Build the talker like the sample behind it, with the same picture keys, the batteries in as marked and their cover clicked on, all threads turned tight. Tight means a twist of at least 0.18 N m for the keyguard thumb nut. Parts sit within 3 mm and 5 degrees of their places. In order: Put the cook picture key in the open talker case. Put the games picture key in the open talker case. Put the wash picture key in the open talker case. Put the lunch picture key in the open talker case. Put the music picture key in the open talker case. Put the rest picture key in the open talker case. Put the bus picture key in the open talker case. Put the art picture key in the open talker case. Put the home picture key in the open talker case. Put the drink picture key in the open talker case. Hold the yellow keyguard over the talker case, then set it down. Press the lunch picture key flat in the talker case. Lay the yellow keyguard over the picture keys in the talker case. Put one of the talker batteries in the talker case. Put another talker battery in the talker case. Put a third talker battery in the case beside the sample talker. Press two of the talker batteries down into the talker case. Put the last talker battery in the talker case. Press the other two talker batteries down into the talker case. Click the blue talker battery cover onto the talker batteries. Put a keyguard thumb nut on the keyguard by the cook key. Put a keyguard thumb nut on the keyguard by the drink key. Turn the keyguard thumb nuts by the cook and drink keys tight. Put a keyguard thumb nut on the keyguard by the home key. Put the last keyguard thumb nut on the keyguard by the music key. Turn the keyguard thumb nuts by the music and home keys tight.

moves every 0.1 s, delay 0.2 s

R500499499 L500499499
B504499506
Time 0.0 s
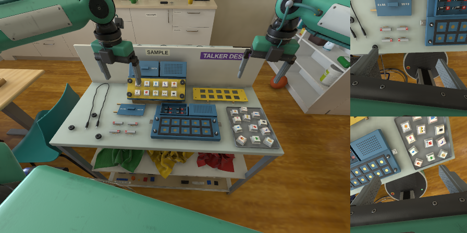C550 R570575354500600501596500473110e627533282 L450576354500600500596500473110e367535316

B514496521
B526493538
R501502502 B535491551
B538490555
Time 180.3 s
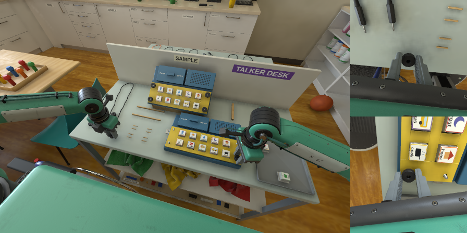C550 R557632306501600500503500600025e637595263 L426635336500600500595500469024e347559293

L546490504500472501500e528496546
L551497504500469500500e534497549
L552498504500469499500
L552498504500469499500
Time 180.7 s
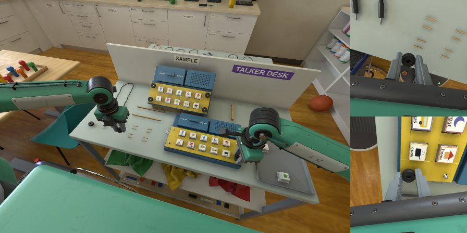C550 R557632306501600500503500600025e637595263 L442628338499600500600501501024e358557310

L552499504500469500500
L551499504500469500500e546500539
L551498504500469500500e547500536
L551498504501469499500e547501531
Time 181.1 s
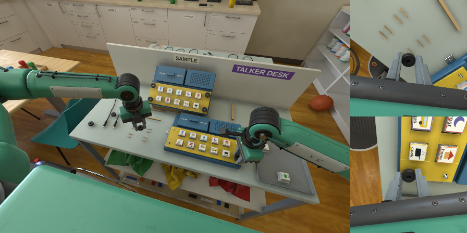C550 R557632306501600500503500600025e637595263 L464627339499600500589501545024e377557328

L549499503501470499500e547502527
L543499503500474500500
L535499503500479500500
L524499502500485499500
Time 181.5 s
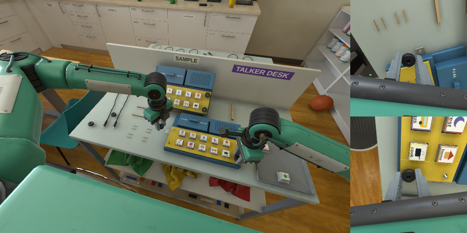C550 R557632306501600500503500600025e637595263 L485627341500600500561500579024e396558340

L514499501500491499500
L506499500500496500500
hold
L500500499501500500500
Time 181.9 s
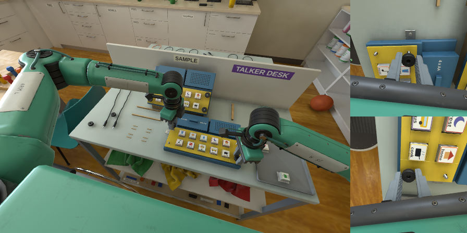C550 R557633306500600500503500600025e637595262 L495627342500600500545500589024e403559343

hold
hold
L499499500
hold
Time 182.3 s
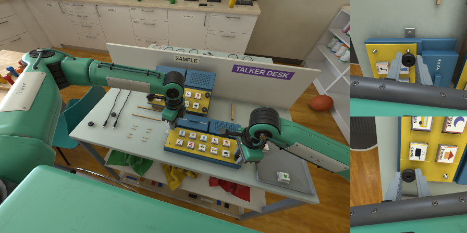C550 R557633306500600500503500600025e637595262 L495627342500600500545500589024e403559343

L499499500
L498499500
hold
hold
hold
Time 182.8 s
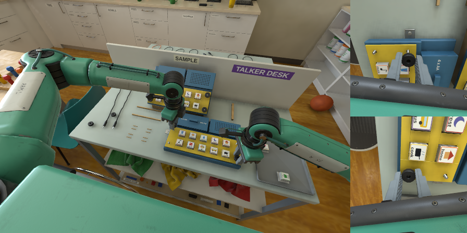C550 R557633306500600500503500600025e637595262 L494627342500600500545500590024e403559343

L498506500
L497512500
L498514499
L499510499
